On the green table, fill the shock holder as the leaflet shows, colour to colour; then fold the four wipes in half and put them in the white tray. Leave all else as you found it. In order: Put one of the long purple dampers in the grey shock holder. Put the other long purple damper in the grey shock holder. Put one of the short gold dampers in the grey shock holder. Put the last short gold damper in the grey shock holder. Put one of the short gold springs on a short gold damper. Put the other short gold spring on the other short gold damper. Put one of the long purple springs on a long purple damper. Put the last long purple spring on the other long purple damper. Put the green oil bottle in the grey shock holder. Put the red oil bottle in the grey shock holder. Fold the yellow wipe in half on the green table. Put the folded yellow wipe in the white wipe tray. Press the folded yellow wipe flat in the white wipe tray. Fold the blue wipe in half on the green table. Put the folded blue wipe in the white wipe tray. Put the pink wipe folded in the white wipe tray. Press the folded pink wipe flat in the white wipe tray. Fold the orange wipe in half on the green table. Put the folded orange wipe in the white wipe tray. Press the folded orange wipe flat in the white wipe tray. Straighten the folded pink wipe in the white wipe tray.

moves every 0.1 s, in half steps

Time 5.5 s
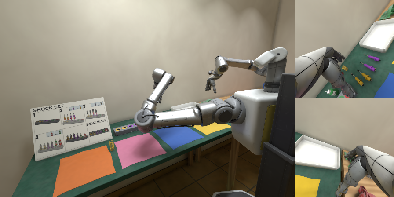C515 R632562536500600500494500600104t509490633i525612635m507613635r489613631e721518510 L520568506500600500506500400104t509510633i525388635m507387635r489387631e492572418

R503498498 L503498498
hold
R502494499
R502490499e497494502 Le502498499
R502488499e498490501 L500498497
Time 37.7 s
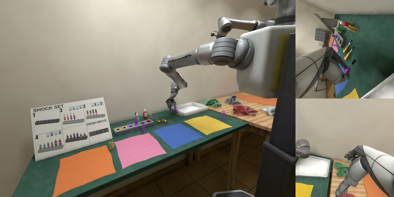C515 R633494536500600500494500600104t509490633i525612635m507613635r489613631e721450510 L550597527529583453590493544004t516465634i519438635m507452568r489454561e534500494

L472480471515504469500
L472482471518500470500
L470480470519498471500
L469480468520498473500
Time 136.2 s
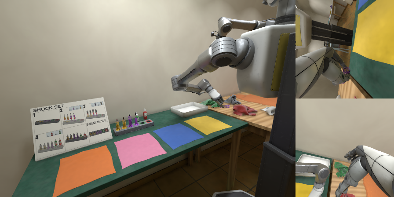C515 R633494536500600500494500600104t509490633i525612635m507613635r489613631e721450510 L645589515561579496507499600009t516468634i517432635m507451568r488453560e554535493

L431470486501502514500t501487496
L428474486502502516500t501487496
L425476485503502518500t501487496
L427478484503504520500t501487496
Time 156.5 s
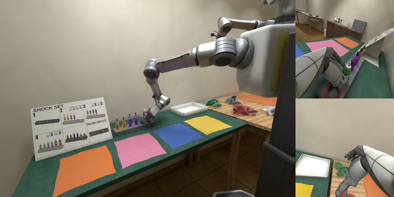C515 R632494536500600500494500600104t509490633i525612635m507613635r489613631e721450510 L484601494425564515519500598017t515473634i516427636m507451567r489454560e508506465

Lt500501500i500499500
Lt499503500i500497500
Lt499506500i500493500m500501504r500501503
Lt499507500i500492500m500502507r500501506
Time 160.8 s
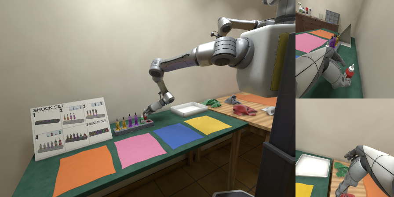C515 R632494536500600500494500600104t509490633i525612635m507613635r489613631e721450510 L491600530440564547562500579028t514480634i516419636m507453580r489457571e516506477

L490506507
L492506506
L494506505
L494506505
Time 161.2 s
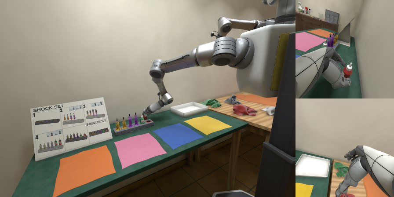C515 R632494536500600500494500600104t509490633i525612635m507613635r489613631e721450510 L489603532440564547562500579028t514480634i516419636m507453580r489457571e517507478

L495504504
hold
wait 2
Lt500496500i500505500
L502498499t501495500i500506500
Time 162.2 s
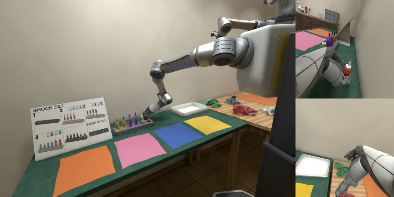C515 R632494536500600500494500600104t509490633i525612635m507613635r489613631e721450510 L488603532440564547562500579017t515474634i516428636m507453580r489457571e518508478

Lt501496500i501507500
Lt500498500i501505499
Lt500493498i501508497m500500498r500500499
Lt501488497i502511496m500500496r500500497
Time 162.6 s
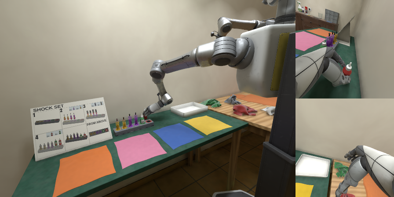C515 R632494536500600500494500600104t509490633i525612635m507613635r489613631e721450510 L488603532440564547562500579016t515474635i517431636m507453580r489457571e518508478

Lt501487497i501511497
Lt501487497m500500496r500500497
Lt501487497i501511497m500500497r500500497
Lt501488497m500500497r500500497
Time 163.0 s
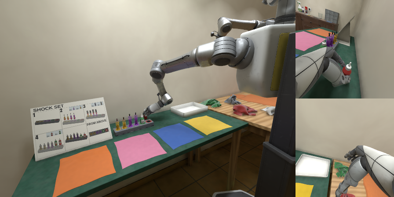C515 R632494536500600500494500600104t509490633i525612635m507613635r489613631e721450510 L488603532440564547562500579014t515472634i516431636m507453575r489457567e518508478

Lt501488497i502512496m500500497r500500497
Lt501488497m500500497r500499497
Lt501488498i502512497m500500497r500499497
Lt501488498m500500497r500499497
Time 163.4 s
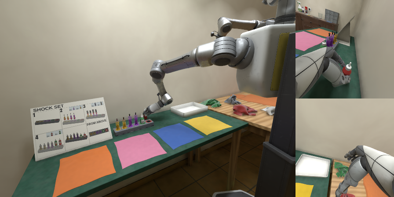C515 R632494536500600500494500600104t509490633i525612635m507613635r489613631e721450510 L488603532440564547562500579014t515473634i517431636m507453571r489456563e518508478

hold
Lt501488497m500499497r500499498
hold
L502492496
L502484496t501488497r500498500
L502476499
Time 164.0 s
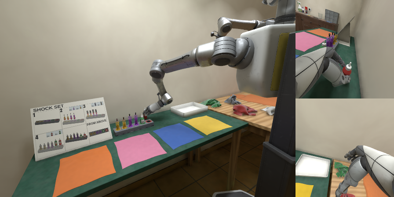C515 R632494536500600500494500600104t509490633i525612635m507613635r489613631e721450510 L488602532440564547562500579015t515472634i517431636m507452568r489454560e517507477

L502472499
L503466498
L505460494500498500500
L507460485498494501500
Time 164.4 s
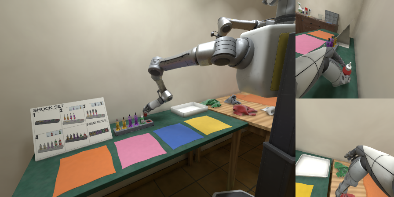C515 R632494536500600500494500600104t509490633i525612635m507613635r489613631e721450510 L489595532440565547561500579015t515472634i517431636m507452568r489453561e515502476

L510460476501488502500
L514466468501484502500
L514480458500478500500
L515490452500474500500
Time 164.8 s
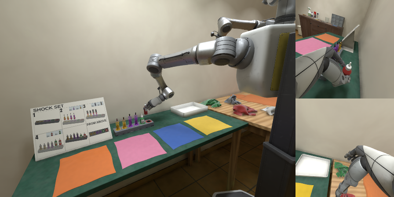C515 R632494536500600500494500600104t509490633i525612635m507613635r489613631e721450510 L491589525435564540552500586015t515472634i517431636m507452568r489453561e513499474

L515496452498472501500
L515498452498474501500
L513498451500476500500
L512496452500478500500e495504494
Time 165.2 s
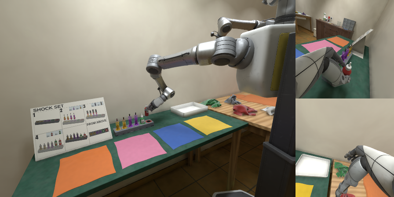C515 R632494536500600500494500600104t509490633i525612635m507613635r489613631e721450510 L493589514428564526534500594015t515472634i517431636m507452568r489453561e512500473

L511496455500484500500e495502494
L512498459500490500500e495502494
L512502462e495502494
L509508469
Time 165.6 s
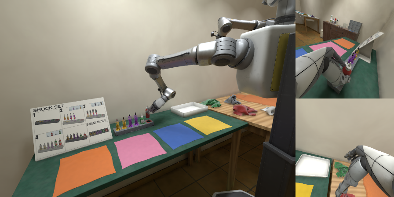C515 R632494536500600500494500600104t509490633i525612635m507613635r489613631e721450510 L495589504426564520527500596015t515472634i517431636m507452568r489453561e510500470

L508510477
L505510484
L505506486
L505502489
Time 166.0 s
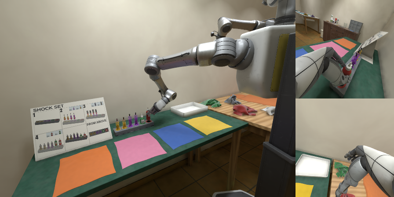C515 R632494536500600500494500600104t509490633i525612635m507613635r489613631e721450510 L496592501426564520527500596015t515472634i517431636m507452568r489453561e509501469

hold
L502498499
L502498499
hold
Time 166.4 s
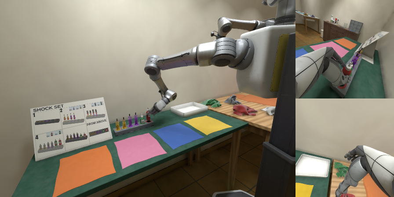C515 R632494536500600500494500600104t509490633i525612635m507613635r489613631e721450510 L496592500426565520526500596015t515472634i517431636m507452568r489453561e509501469

L502500499
L502506499
L503510498503500500500
L503512498
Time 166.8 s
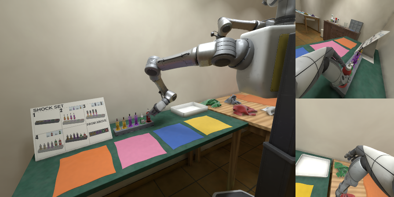C515 R632494536500600500494500600104t509490633i525612635m507613635r489613631e721450510 L496594500426564521526499596015t515472634i517431636m507452568r489453561e510502469

L502512499
L502512499
L503512498
L503512498
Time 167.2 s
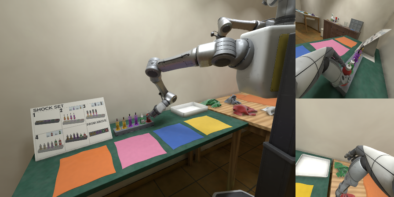C515 R632494536500600500494500600104t509490633i525612635m507613635r489613631e721450510 L496597500426564521526499596015t515472634i517431636m507452568r489453561e511505470

L502512499
L502512499
L503510498
L503510498
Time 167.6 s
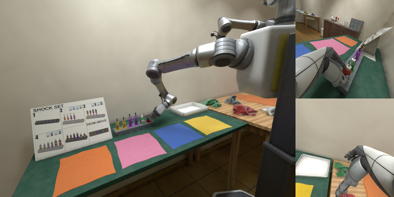C515 R632494536500600500494500600104t509490633i525612635m507613635r489613631e721450510 L496601500426564521526499596015t515472634i517431636m507452568r489453561e511507471

L502506499
hold
hold
Lt501491498i501509497
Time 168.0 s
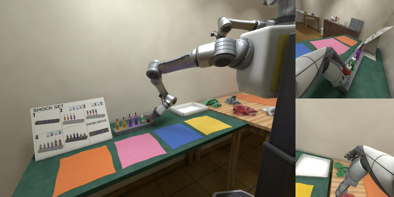C515 R632494536500600500494500600104t509490633i525612635m507613635r489613631e721450510 L496601500426564521526499596015t515472634i517431636m507452568r489453561e512508471

Lt500497499i500503499
Lt500501500i500499500
hold
Lt500501500i500499500
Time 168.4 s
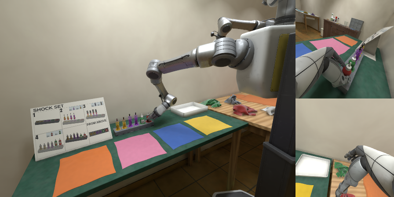C515 R632494536500600500494500600104t509490633i525612635m507613635r489613631e721450510 L496601500426564521526499596017t514474634i516429636m507452568r489453561e512508471

hold
Lt500503500i500497500
Lt499506500i500492500m500501503r500501503
Lt499508500i500490500m500501506r500503506
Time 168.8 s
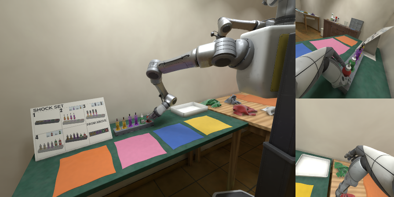C515 R632494536500600500494500600104t509490633i525612635m507613635r489613631e721450510 L496601500426564521526499596024t514478634i516424636m507452569r489454562e512508471

Lt499505500m499500508r500503507
Lt500501500m499500507r500502507
Lt500498500m500500506
Lr500500503
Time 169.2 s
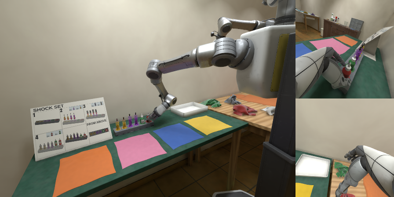C515 R632494536500600500494500600104t509490633i525612635m507613635r489613631e721450510 L496601500426564521526499596028t513480634i516418636m507453578r489456570e512508471

Lm500500502
Lm500500501r500500501
Lm500500501
Lm500500501
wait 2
L511490495
L521482492
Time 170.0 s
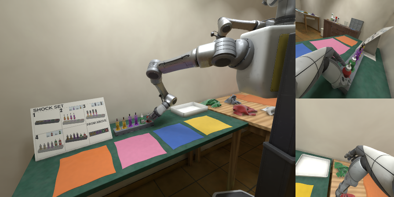C515 R632494536500600500494500600104t509490633i525612635m507613635r489613631e721450510 L497601500426564521526499596028t514480634i516418636m507453580r489456571e512507471

L530472490
L537464490
L545458487e504476512
L551452485e512466523
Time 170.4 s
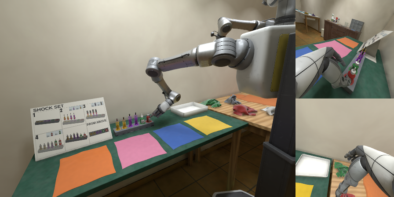C515 R632494536500600500494500600104t509490633i525612635m507613635r489613631e721450510 L505594498426564521527499596028t514480634i516418636m507453580r489456571e511503471

L564452483500496500500e522456536
L577456481503494498500e528458542
L582462480510488493500e526462536
L577466481515482489500e518462524
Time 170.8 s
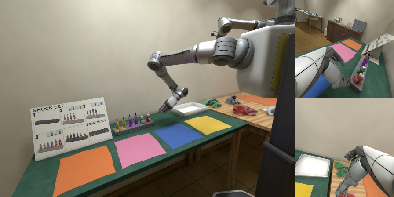C515 R633494536500600500494500600104t509490633i525612635m507613635r489613631e721450510 L520585494427566521523495597028t514480634i516418636m507453580r489456571e516494478

L567472483517478485500
L554478485518476484500
L541484488518476484500
L536486491518478484500
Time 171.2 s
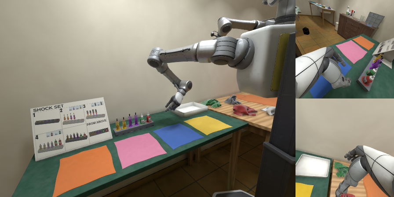C515 R632494536500600500494500600104t509490633i525612635m507613635r489613631e721450510 L532580491432571518505480598028t514480634i516418636m507453580r489456571e515489477

L531488492518478484500
L530490493518478484500
L524492492518478484500
L520492493518478484500
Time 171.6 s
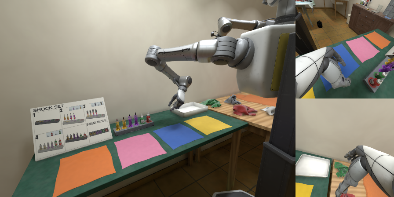C515 R632494536500600500494500600104t509490633i525612635m507613635r489613631e721450510 L539578489437576517486467593028t514480634i516418636m507453580r489456571e510486472

L516492495518478484500
L515492494518478484500
L514494495521478485500
L514494495521478485500
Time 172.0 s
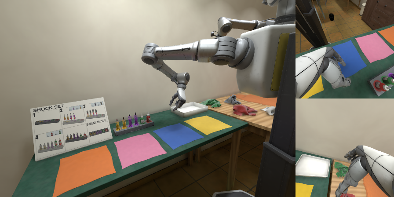C515 R632494536500600500494500600104t509490633i525612635m507613635r489613631e721450510 L542577489443580519466457584028t514480634i516418636m507453580r489456571e505484464

L512494496518478484500
L511496495518480484500
L508496494519480486500
L506496495519478486500
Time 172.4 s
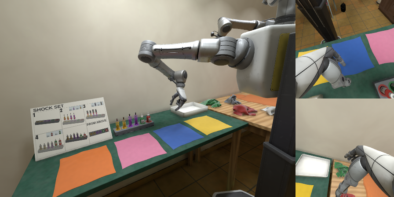C515 R632494536500600500494500600104t509490633i525612635m507613635r489613631e721450510 L544577488449584522449451570028t514480634i516418636m507453580r489456571e501481455

L505496496518480484500
L505496496518480484500
L505496496517482485500
L504498495513484488500
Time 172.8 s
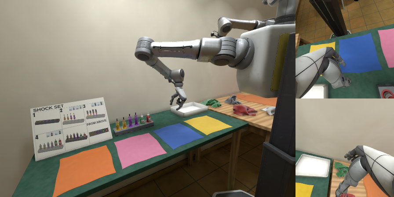C515 R632494536500600500494500600104t509490633i525612635m507613635r489613631e721450510 L545576488455586525433449554028t514480634i516418636m507453580r489456571e498478445

L502498496513486491500
L502498499511490492500
L503498498508492494500
L503498498505494496500
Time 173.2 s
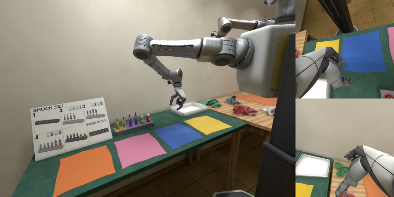C515 R632494536500600500494500600104t509490633i525612635m507613635r489613631e721450510 L545576488458586528426450544028t514480634i516418636m507453580r489456571e496477439

L503498498503498498500
hold
L500498497500500500500
hold
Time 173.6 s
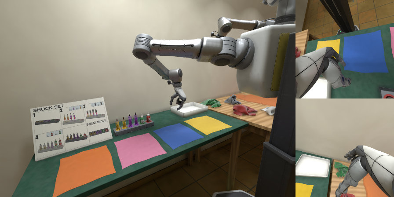C515 R632494536500600500494500600104t509490633i525612635m507613635r489613631e721450510 L545576488459586529425450543028t514480634i516418636m507453580r489456571e496476438

hold
L503498498
R502500496
R497504492496500505500
R489512485492500513500
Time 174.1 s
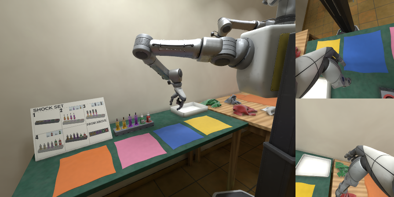C515 R631495535497600498494502600104t509490633i525612635m507613635r489613631e721451511 L545577488459586529425450543028t514480634i516418636m507453580r489456571e496476438

R482520479487502522500e509522506
R474528467480504530500e512524506
R465530456472506536500e514534509
R457530445463510544500e520544510
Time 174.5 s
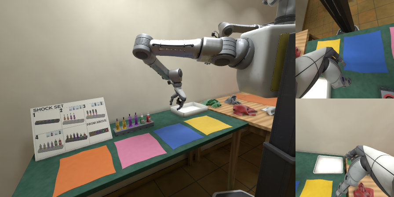C515 R623501527474595482496518598104t509490633i525612635m507613635r489613631e724456512 L545576488459586529425450543028t514480634i516418636m507453580r489456571e496476438

R452526434453516551500e524550510
R451516427442520557500e527560510
R451500422430526561500e531568509
R455482424418532565500e534574505
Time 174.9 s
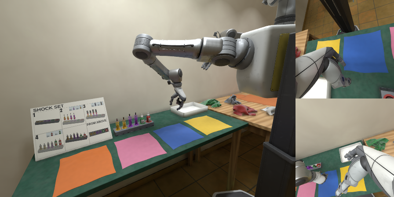C515 R609502510433559454495558581104t509490633i525612635m507613635r489613631e730467514 L545577488459586529425450543028t514480634i516418636m507453580r489456571e496476438

R462464431406538564500e538580502
R474448447394544562500e545584497
R488434469382548559500e547590493
R503430498371550557500e545594487
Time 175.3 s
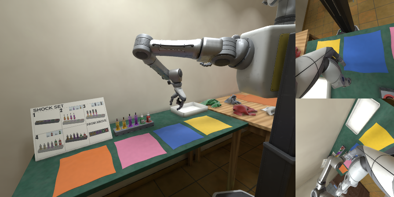C515 R603487502407484466477595519104t509490633i525612635m507613635r489613631e739483513 L545576488459586529425450543028t514480634i516418636m507453580r489456571e496476438

R520434530361550554500e546594481
R536450560355550552500
R553474585349550551500
R570506603346550550500
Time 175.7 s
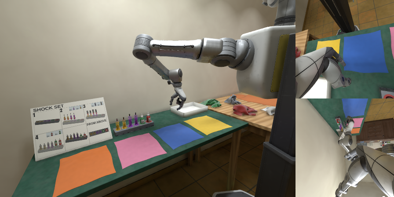C515 R612477520423453543437554444104t509490633i525612635m506613635r489613631e749500508 L545576488459587529425450543028t514480634i516418636m507453580r489456571e496477438

R585544609348550549500
R593578603352550551500e542590452
R599608591356552551500
R605634572362556549500e537578446
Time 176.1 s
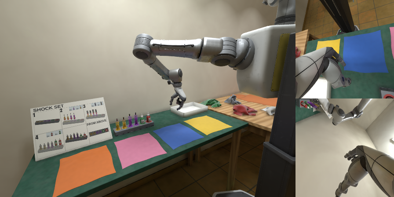C515 R633498544459513590413464466104t509490633i525612635m506613635r489613631e759517498 L545577488459586529425450543028t514480634i516418636m507453580r489456571e496476438

R607654548370560546500e534570445
R606660519382562542500e532560445
R602660495393564536500e531550448
R600656474402564529500e528542450
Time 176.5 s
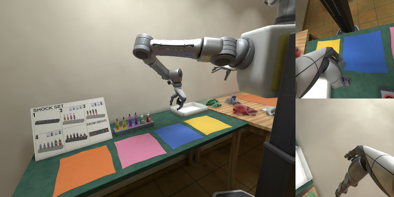C515 R657536546482575563433443548104t509490633i525612635m506613635r489613631e766530486 L545577488459586529425450543028t514480634i516418636m507453580r489456571e496476438

R594644456413562524500e525536452
R586626445426560517500e523530456
R578610438435556510500e517524463
R567592436446548505500e514518468
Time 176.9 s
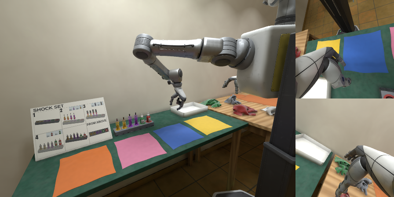C515 R674563532488597522470475592104t509490633i525612635m506613635r489613631e772537475 L545576488459586529425450543028t514480634i516418636m507453580r489456571e496477438

R558572440456542500500e511514475
R548556447464534499500e507512480
R537540458474526499500e505508484
R523524471483516497500
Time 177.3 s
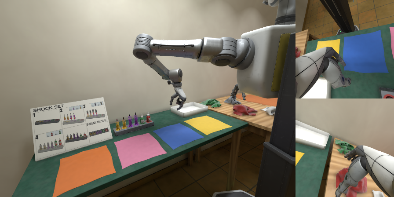C515 R684574522490600502492498600104t509490633i525612635m506613635r489613631e775540469 L545576488459586529425450543028t514480634i516418636m507453580r489456571e496477438

R511512485492508496500
R505504494
R502500499500500500500
R502498499
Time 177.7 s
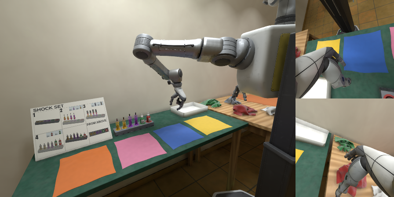C515 R684576520491600500494500600104t509490633i525612635m506613635r489613631e775540468 L545577488459586529425450543028t514480634i516418636m507453580r489456571e496477438

hold
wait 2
R502498496
hold
hold
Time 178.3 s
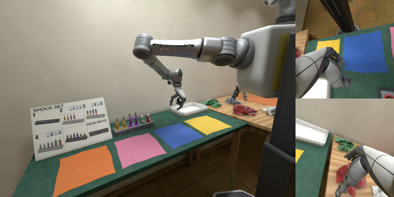C515 R685575520491600500494500600104t509490633i525612635m506613635r489613631e775540468 L545576488459586529425450543028t514480634i516418636m507453580r489456571e496477438

hold
hold
L513498501502500496500
L534500505503500488500
L557500510505500479500
